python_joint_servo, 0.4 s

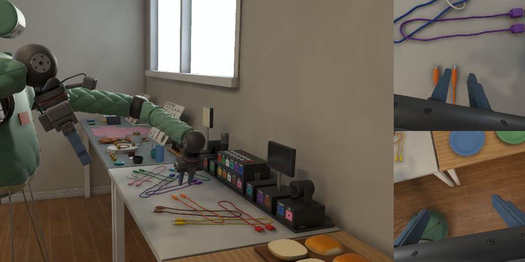R joints 102 116 -79 144 -83 83 -162, 394 -525 352, 41 8 -91, 20 -98 0, 110. L joints 80 34 -95 102 76 -106 173, 722 145 66, -10 41 -91, 97 22 -1, 30. Torso joints 636. Base. Camera 498 -1392 549, 17 97 -17, 99 -17 2
right.servo_j([1.781, 2.019, -1.381, 2.514, -1.454, 1.447, -2.830])
right.gripper.move(0.110)
left.servo_j([1.393, 0.588, -1.656, 1.787, 1.330, -1.855, 3.011])
left.gripper.move(0.030)
torso.move(0.636)
base.move(0.000, 0.000, 0.000)

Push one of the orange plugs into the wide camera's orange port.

left.servo_j([1.350, 0.574, -1.670, 1.771, 1.283, -1.821, 3.022])
